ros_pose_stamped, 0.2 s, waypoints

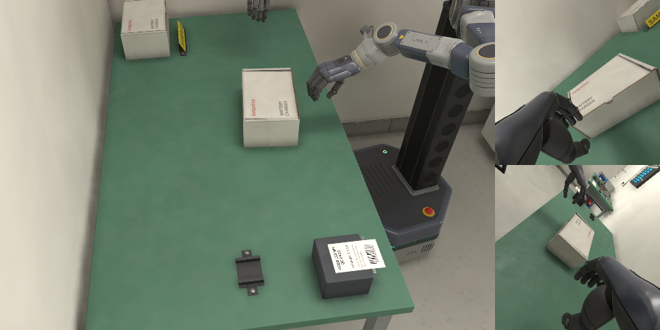R 492 -283 193, 14 -1 -99, 30 95 3, 60, tips 15 9 124, 21 84 126, 4 85 125, -12 85 122, -27 87 109. L 451 139 154, 22 -5 -97, -95 23 -23, 32, tips 15 -23 124, 21 -71 125, 4 -71 125, -13 -71 122, -28 -73 109. Base. Camera 975 1133 1019, -20 -66 -72, -95 30 -1
right_pose: {position: {x: 0.4918, y: -0.2825, z: 0.1926}, orientation: {x: 0.150, y: 0.986, z: 0.005, w: 0.069}}
right_gripper: {position: 0.0598}
right_thumb: {thumb_x: 0.0146, thumb_y: 0.0095, thumb_z: 0.1243}
right_index: {index_x: 0.0214, index_y: 0.0839, index_z: 0.1258}
right_middle: {middle_x: 0.0043, middle_y: 0.0848, middle_z: 0.1255}
right_ring: {ring_x: -0.0124, ring_y: 0.0851, ring_z: 0.1217}
right_little: {little_x: -0.0274, little_y: 0.0872, little_z: 0.1088}
left_pose: {position: {x: 0.4510, y: 0.1387, z: 0.1541}, orientation: {x: -0.613, y: 0.782, z: -0.089, w: 0.074}}
left_gripper: {position: 0.0324}
left_thumb: {thumb_x: 0.0154, thumb_y: -0.0233, thumb_z: 0.1243}
left_index: {index_x: 0.0211, index_y: -0.0706, index_z: 0.1250}
left_middle: {middle_x: 0.0038, middle_y: -0.0709, middle_z: 0.1249}
left_ring: {ring_x: -0.0128, ring_y: -0.0708, ring_z: 0.1216}
left_little: {little_x: -0.0275, little_y: -0.0730, little_z: 0.1089}
base: {forward: 0.0000, left: 0.0000, turn_left: 0.000}

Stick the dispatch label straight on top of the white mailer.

right_pose: {position: {x: 0.4916, y: -0.2823, z: 0.1927}, orientation: {x: 0.150, y: 0.986, z: 0.006, w: 0.069}}
right_gripper: {position: 0.0601}
right_thumb: {thumb_x: 0.0147, thumb_y: 0.0092, thumb_z: 0.1243}
right_middle: {middle_x: 0.0043, middle_y: 0.0846, middle_z: 0.1255}
right_little: {little_x: -0.0275, little_y: 0.0878, little_z: 0.1094}
left_pose: {position: {x: 0.4565, y: 0.1895, z: 0.1506}, orientation: {x: -0.614, y: 0.775, z: -0.116, w: 0.095}}
left_gripper: {position: 0.0327}
left_thumb: {thumb_x: 0.0155, thumb_y: -0.0230, thumb_z: 0.1244}
left_index: {index_x: 0.0211, index_y: -0.0701, index_z: 0.1254}
left_middle: {middle_x: 0.0038, middle_y: -0.0710, middle_z: 0.1253}
left_little: {little_x: -0.0274, little_y: -0.0735, little_z: 0.1089}
base: {forward: 0.0000, left: 0.0001, turn_left: 0.000}
